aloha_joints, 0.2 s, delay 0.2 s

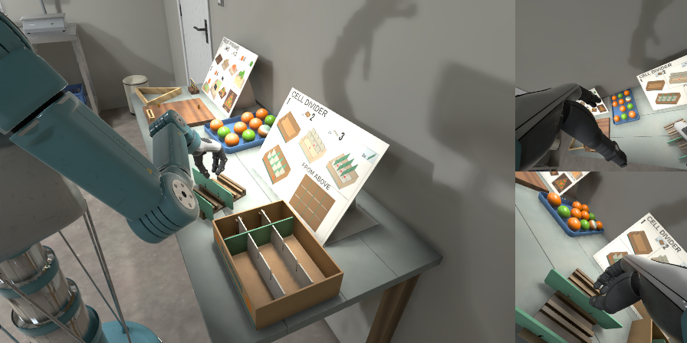R joints 24 25 -49 102 -3 -76 62, 468 -153 96, 7 -1 -100, 98 -18 7, 14, tips 15 32 124, 22 61 126, 4 61 125. L joints 109 2 -59 79 62 -113 65, 473 -14 593, 0 0 -100, -100 0 0, 96, tips 15 12 123, 21 -106 124, 4 -106 125. Torso joints 450. Base. Camera -80 -711 623, 67 48 -56, 58 -81 0
[1.904, 0.039, -1.035, 1.374, 1.084, -1.972, 1.137, 1.00, 0.015, 0.012, 0.123, 0.021, -0.106, 0.124, 0.004, -0.106, 0.125, 0.420, 0.442, -0.855, 1.778, -0.045, -1.330, 1.088, 0.14, 0.015, 0.032, 0.124, 0.022, 0.061, 0.126, 0.004, 0.061, 0.125, 0.450, 0.000, 0.000, 0.000]

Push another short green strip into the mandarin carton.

[1.904, 0.039, -1.034, 1.374, 1.084, -1.972, 1.137, 1.00, 0.015, 0.012, 0.123, 0.021, -0.106, 0.124, 0.004, -0.106, 0.125, 0.413, 0.440, -0.860, 1.769, -0.057, -1.316, 1.093, 0.15, 0.015, 0.032, 0.124, 0.022, 0.061, 0.126, 0.004, 0.061, 0.125, 0.450, 0.000, 0.000, 0.000]
